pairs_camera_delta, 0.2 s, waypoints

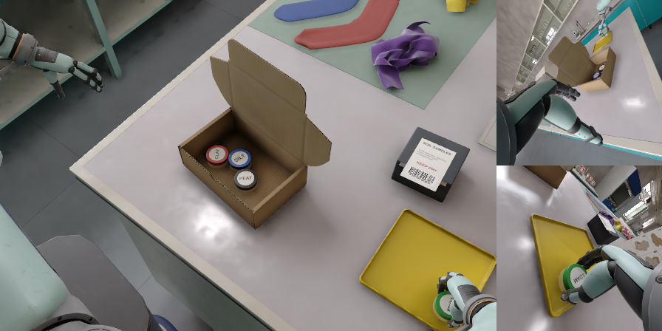R 363 253 879, 6 54 84, 1 -84 54, 45, tips 13 7 104, 18 64 105, 3 66 105. L -361 -160 1031, 26 55 79, -96 14 22, 78, tips 13 6 105, 17 -85 105, 4 -84 105. Base. Camera 924, -6 -57 -82

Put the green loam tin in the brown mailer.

R: position x=-3 y=-19 z=-27 rotation rx=+0.1 ry=+0.0 rz=+0.0 grip=-15 thumb thumb_x=+1 thumb_y=+20 thumb_z=-3 index index_x=-1 index_y=-13 index_z=-3 middle middle_x=+0 middle_y=-7 middle_z=-2 | L: position x=+0 y=+0 z=+0 rotation rx=+0.0 ry=+0.1 rz=+0.0 thumb thumb_x=+0 thumb_y=+0 thumb_z=+0 middle middle_x=+0 middle_y=+0 middle_z=+0 | base forward=+0 left=+0 turn_left=+0.0
